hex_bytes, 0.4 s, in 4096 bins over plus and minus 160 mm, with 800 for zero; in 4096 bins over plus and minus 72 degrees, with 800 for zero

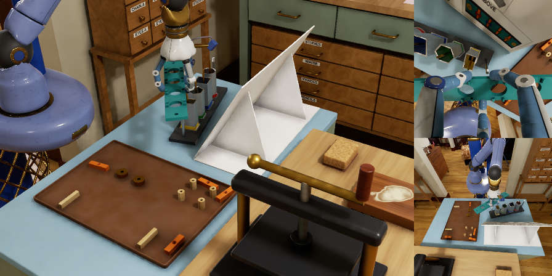R -94 687 1269, 0 100 1, -47 1 -88, 55, tips 0 -31 145, 25 8 143, -43 24 147. Base. Camera 1660, -2 56 83, 100 3 0

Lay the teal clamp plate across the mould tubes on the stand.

7C837B7657FE7F8972B8D800800800800800800800800800800800800
